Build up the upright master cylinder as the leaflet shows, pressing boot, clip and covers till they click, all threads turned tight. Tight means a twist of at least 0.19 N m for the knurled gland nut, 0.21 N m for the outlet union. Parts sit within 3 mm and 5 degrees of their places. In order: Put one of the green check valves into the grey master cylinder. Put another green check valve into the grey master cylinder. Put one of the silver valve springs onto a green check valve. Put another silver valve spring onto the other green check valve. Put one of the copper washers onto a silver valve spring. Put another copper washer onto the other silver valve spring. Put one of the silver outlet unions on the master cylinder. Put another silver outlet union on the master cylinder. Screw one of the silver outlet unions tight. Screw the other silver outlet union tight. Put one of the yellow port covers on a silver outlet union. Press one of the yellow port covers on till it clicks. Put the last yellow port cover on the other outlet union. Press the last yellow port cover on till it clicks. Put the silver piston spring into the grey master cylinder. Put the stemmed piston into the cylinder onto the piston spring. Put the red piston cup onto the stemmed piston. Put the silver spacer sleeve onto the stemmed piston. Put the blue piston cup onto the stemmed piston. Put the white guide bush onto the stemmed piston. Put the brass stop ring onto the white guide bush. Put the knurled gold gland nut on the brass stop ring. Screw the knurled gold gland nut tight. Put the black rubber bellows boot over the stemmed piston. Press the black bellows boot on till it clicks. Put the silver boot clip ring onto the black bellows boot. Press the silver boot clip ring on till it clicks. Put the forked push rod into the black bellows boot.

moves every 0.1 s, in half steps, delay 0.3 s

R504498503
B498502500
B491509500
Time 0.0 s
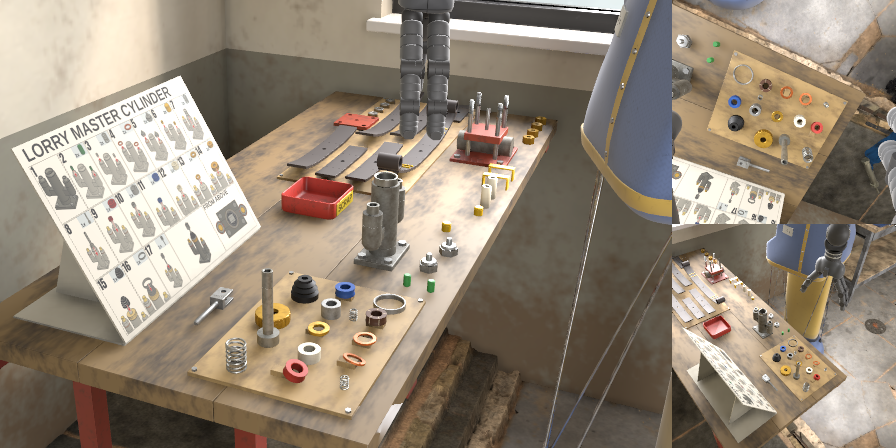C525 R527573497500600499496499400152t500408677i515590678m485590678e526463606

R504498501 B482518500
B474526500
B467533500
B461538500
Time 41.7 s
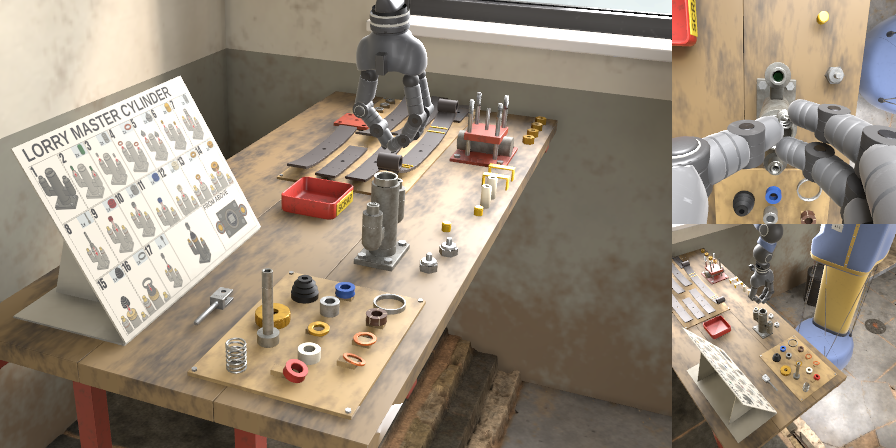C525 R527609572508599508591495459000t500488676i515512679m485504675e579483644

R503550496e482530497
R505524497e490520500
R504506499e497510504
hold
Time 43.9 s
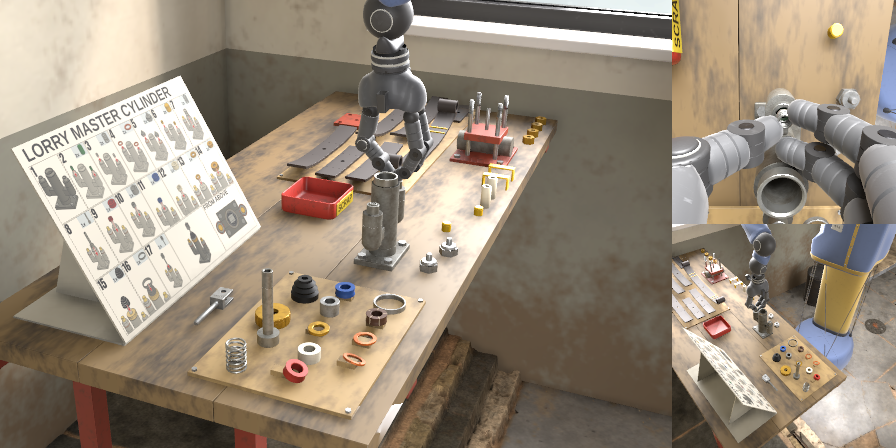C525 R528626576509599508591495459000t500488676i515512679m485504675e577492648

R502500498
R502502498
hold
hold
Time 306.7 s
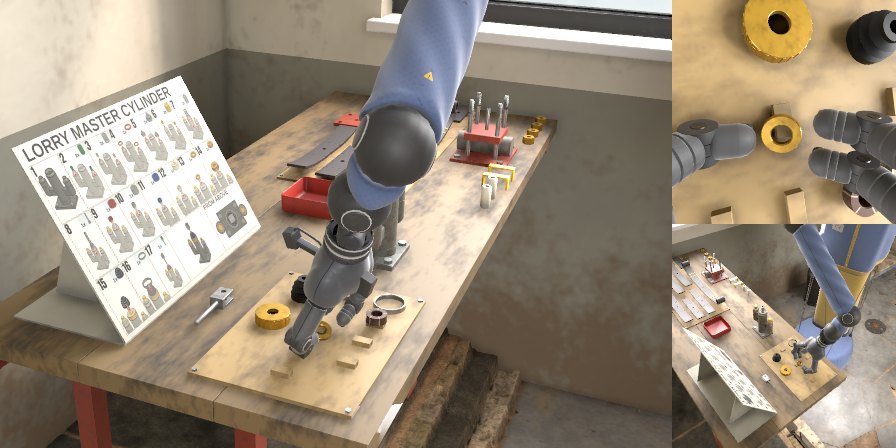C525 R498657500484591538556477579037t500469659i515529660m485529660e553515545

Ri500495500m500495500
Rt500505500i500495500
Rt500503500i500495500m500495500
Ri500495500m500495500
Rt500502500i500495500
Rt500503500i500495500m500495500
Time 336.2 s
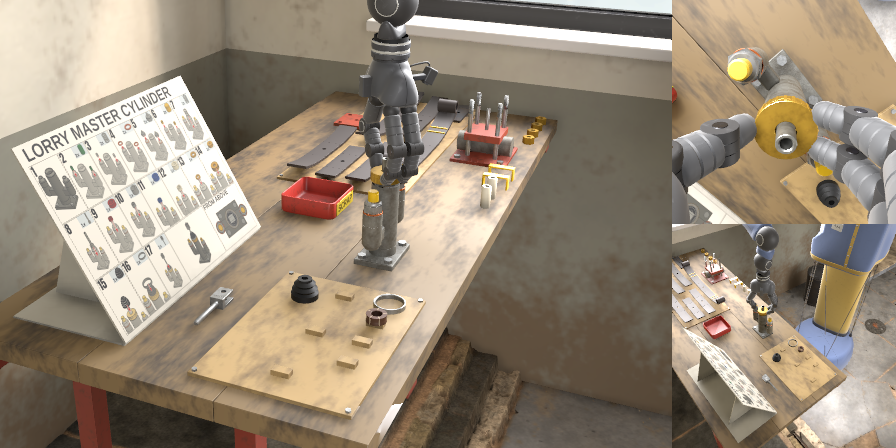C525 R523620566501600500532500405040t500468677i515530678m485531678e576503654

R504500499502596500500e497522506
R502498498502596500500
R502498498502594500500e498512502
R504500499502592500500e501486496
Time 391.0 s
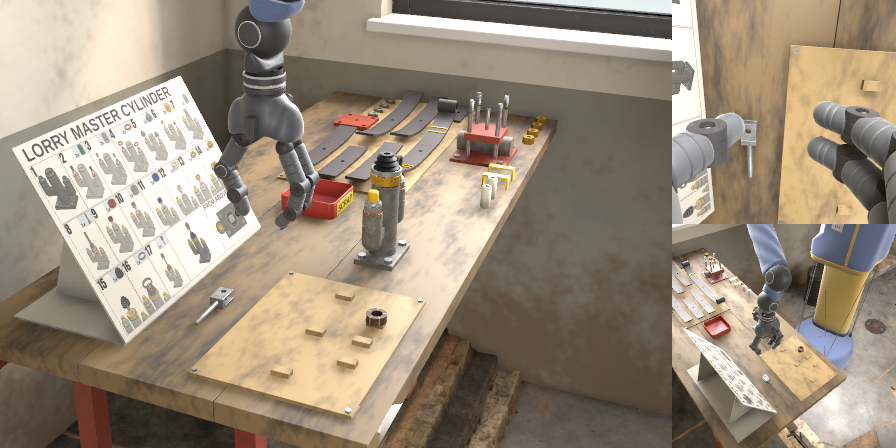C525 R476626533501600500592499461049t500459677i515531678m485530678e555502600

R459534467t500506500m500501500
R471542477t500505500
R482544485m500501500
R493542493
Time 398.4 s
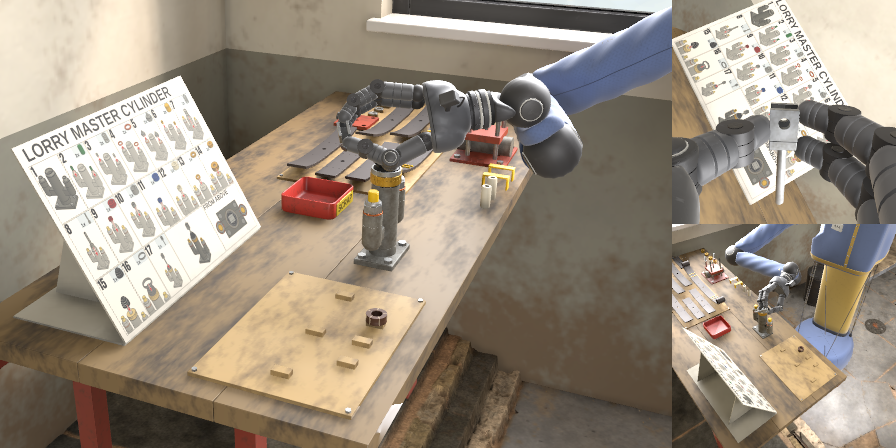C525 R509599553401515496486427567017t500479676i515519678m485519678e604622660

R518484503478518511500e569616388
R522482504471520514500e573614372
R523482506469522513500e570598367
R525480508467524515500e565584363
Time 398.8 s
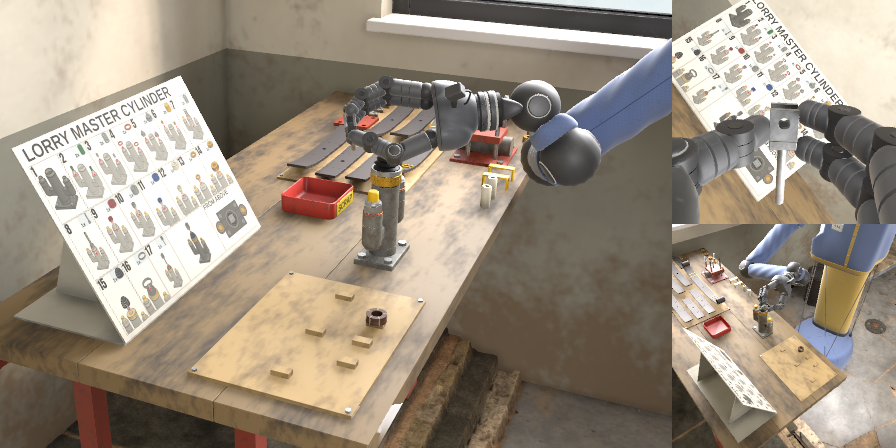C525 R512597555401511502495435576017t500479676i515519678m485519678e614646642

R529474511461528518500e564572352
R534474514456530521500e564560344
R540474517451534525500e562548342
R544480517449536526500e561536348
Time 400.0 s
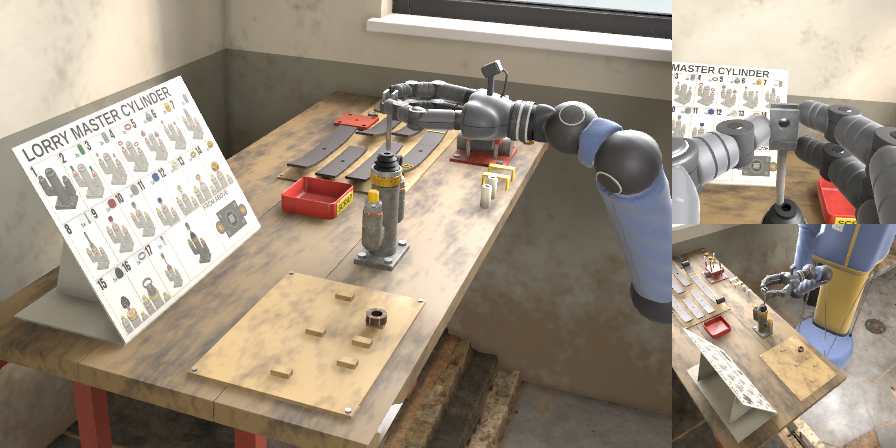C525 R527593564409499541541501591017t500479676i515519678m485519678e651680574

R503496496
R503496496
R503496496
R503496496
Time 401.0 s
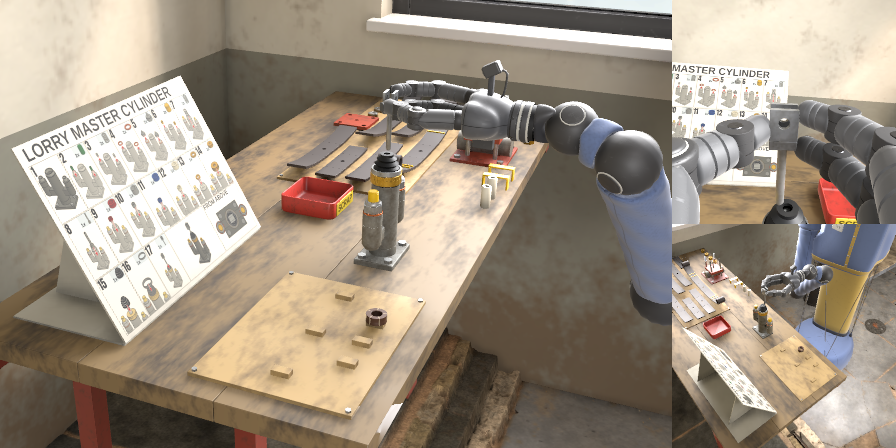C525 R527593564409499541541501591017t500479676i515519678m485519678e650680573

R505502507e529508495
R503506505500500502500e528508492
R502508502e528506488
R502508500e529506486
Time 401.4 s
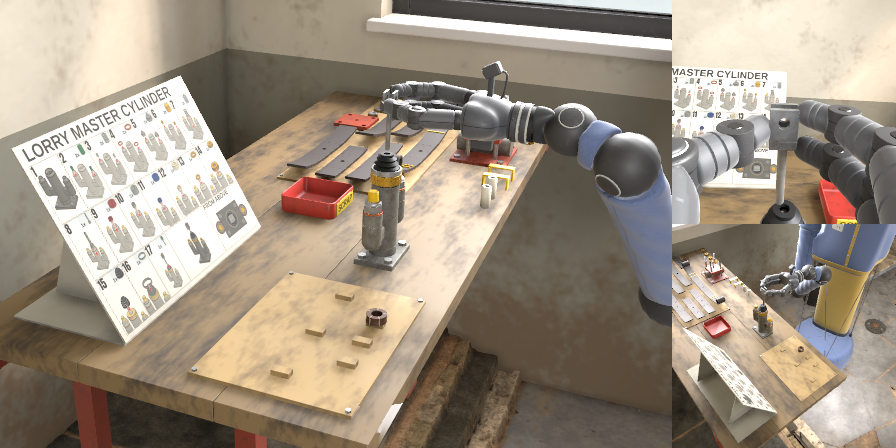C525 R527593566409498541541504591017t500479676i515519678m485519678e655681572

R502508498e524504492
R503510496e518504501
R503510496
R502508498
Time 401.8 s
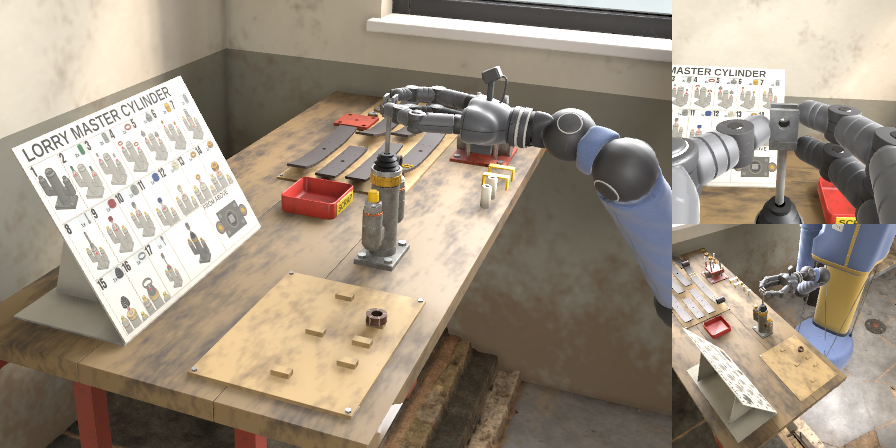C525 R527595567409497541541504591017t500479676i515519678m485519678e661682569

R502508498
R502510498
R503510496
R503510496
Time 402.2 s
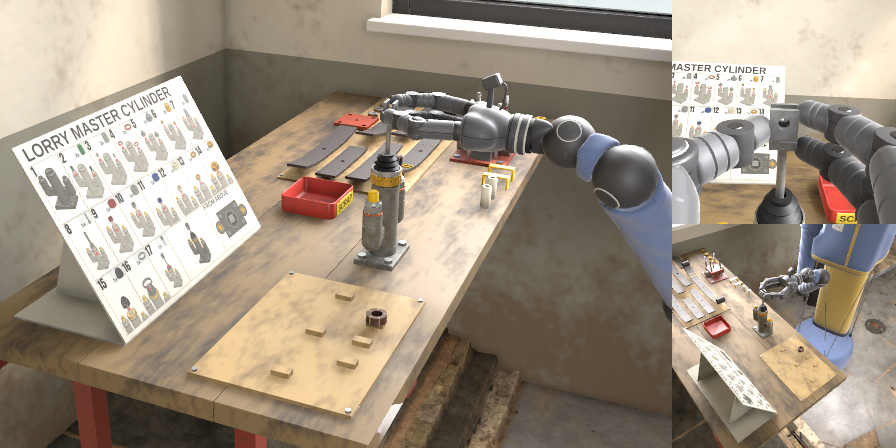C525 R527598567409497541541504591017t500479676i515519678m485519678e664683569

R502508498
R502508498
R502508498
R503508496
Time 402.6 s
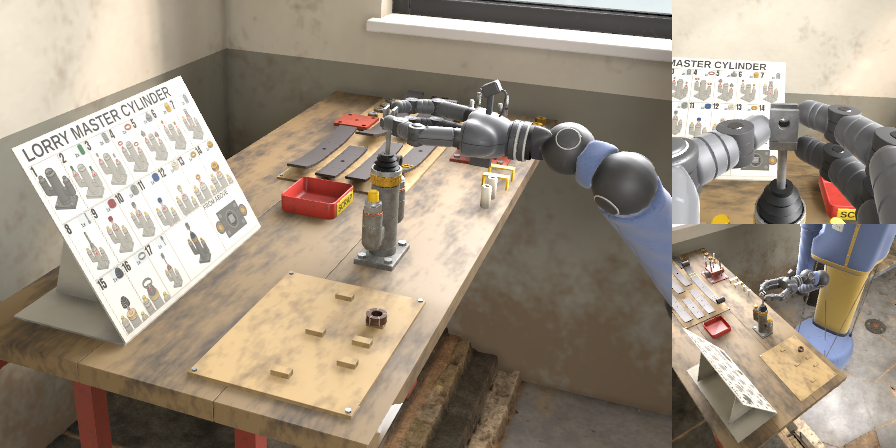C525 R527600567409497541541504591017t500479676i515519678m485519678e666683571

R501506496
R500502498m500492497
hold
hold
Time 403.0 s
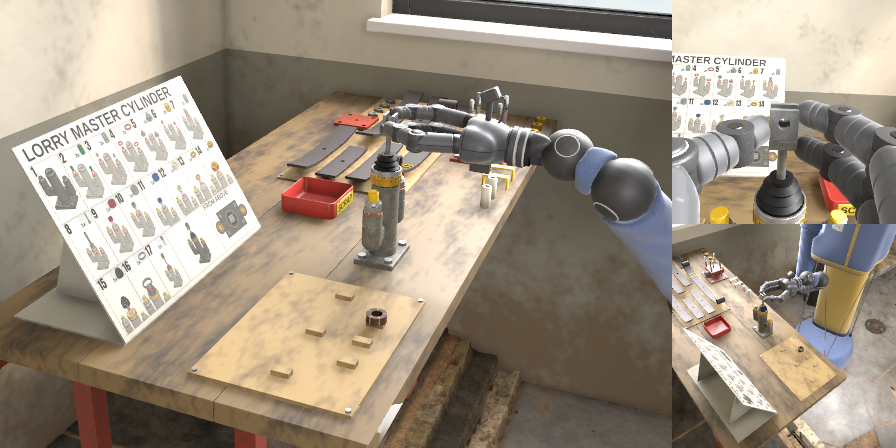C525 R527603567409497541541504591017t500479676i515519678m485520678e668684573

Rt500507498i500494498m500494498
Rt500503499i500498499m500498499
Rt500499500i500501500m500501500
Rt500498500i500502500m500502500
Rt500497500i500503500m500503500
Rt500496500i500504500m500504500
Rt500493500i500507500m500507500
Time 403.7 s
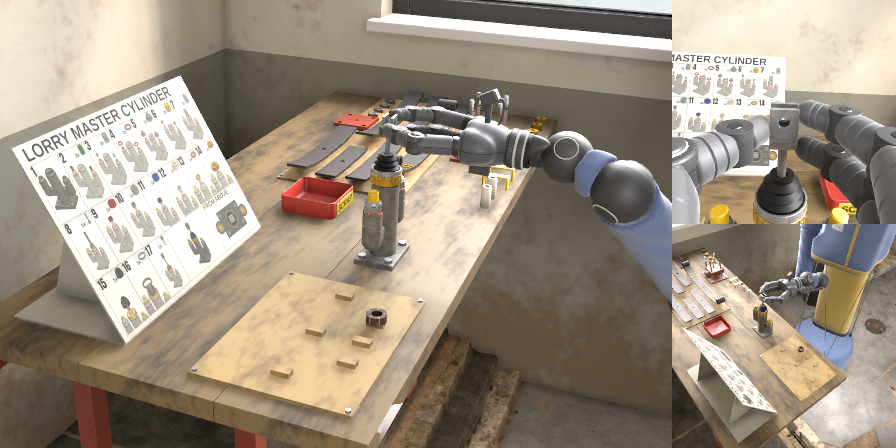C525 R527603567409497541541504591020t500478677i515520678m485521678e668684573

Ri500506500
hold
hold
hold
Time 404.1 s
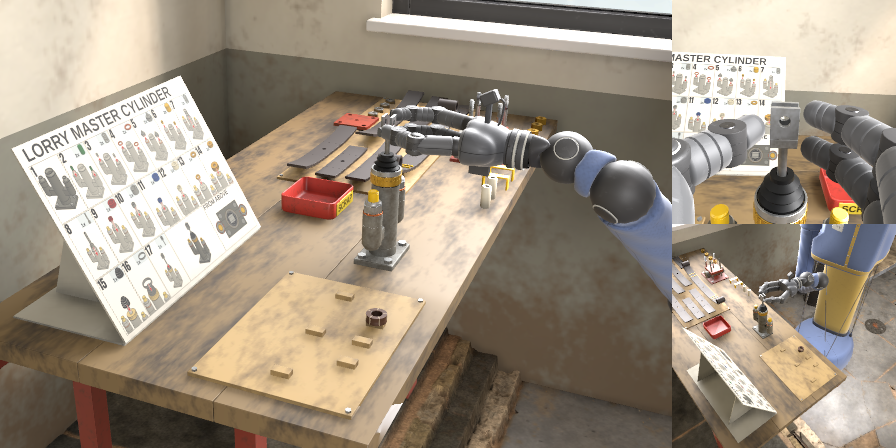C525 R527603567409497541541504591031t500472677i515526678m485526678e668684573

hold
hold
hold
R502498498
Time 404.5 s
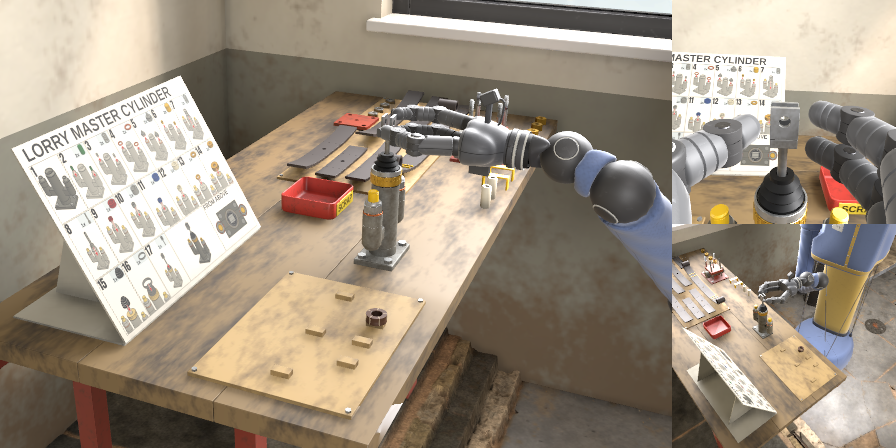C525 R527603567409497541541504591036t500470677i515528678m485529678e668684573

hold
hold
R505482497
R507464495
R511444494e465492464
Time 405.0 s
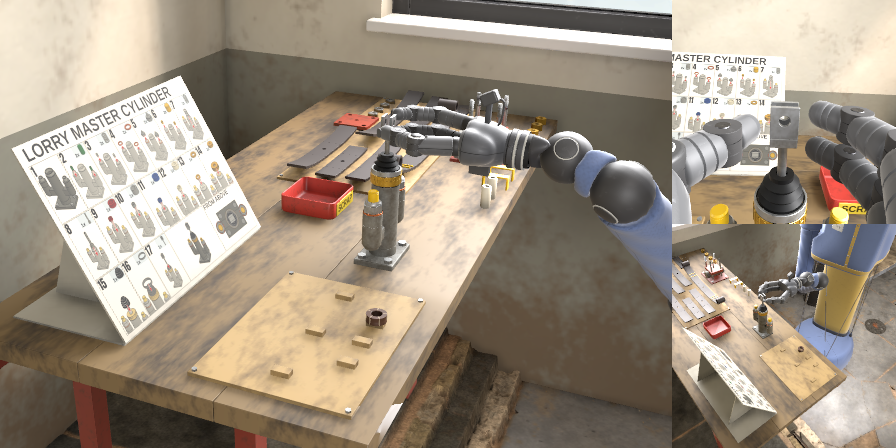C525 R527603567409497541541504591036t500470677i515528678m485529678e668684573

R513432492e462490447
R515426492e462486431
R520424491e441482454
R522430491e423482486
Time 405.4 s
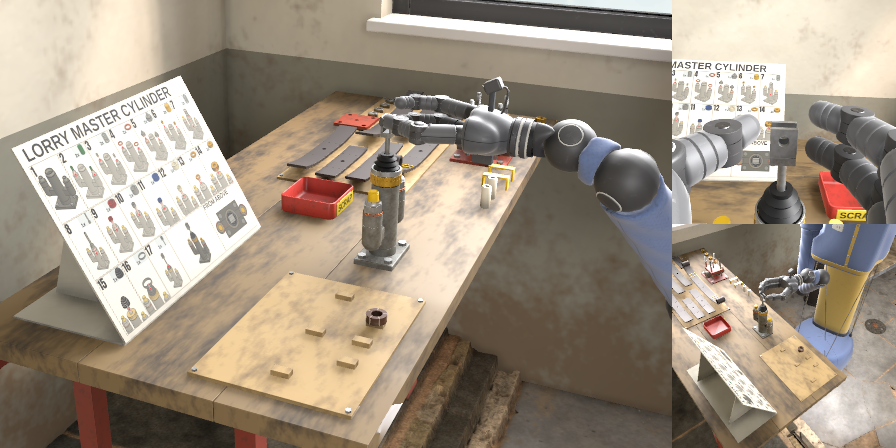C525 R528597566409497541541504591036t500470677i515528678m485529678e664683568

R515444492e425482498
R509466493e452488496
R505486495
hold
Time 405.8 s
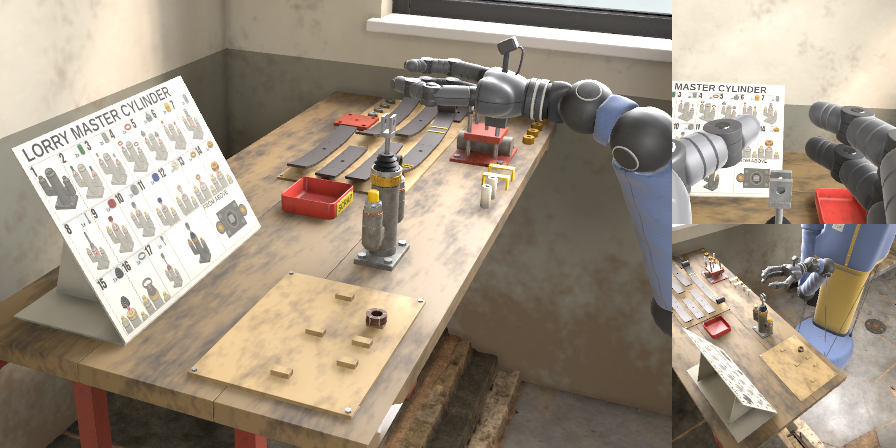C525 R532582565409497541541504591036t500470677i515528678m485529678e653679559

hold
hold
hold
hold
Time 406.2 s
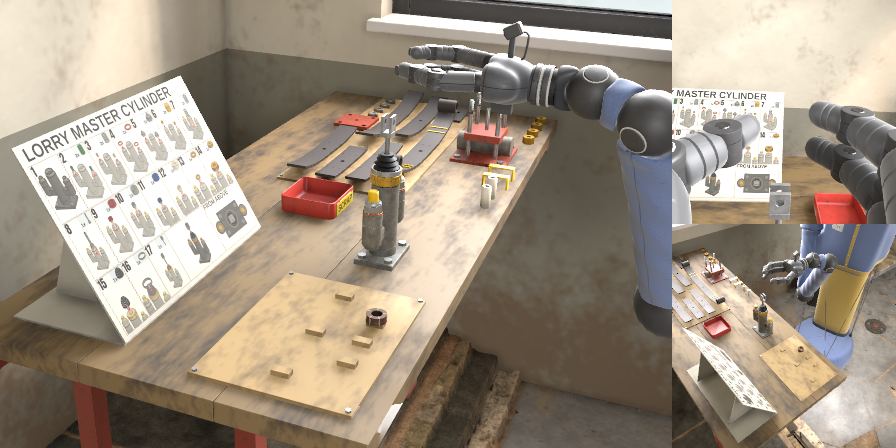C525 R533578564409497541541504591036t500470677i515528678m485529678e647678558

hold
hold
hold
hold
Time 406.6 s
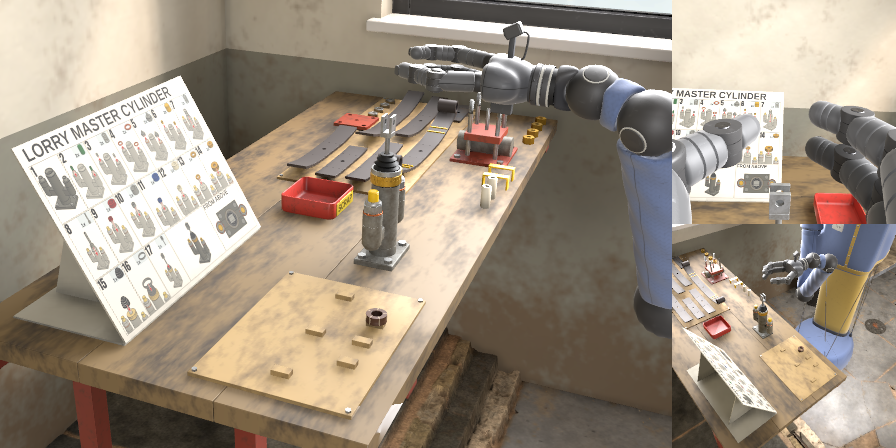C525 R533579564409497541541504591036t500470677i515528678m485529678e647678558

hold
hold
hold
hold
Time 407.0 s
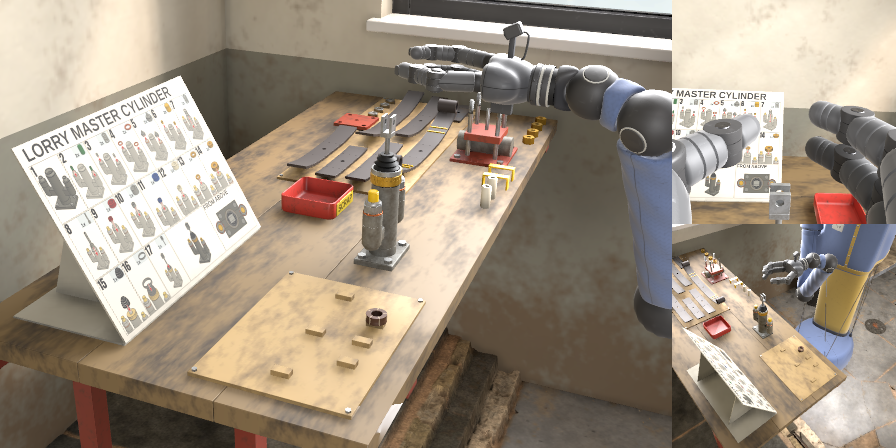C525 R533579564409497541541504591036t500470677i515528678m485529678e647678558

done
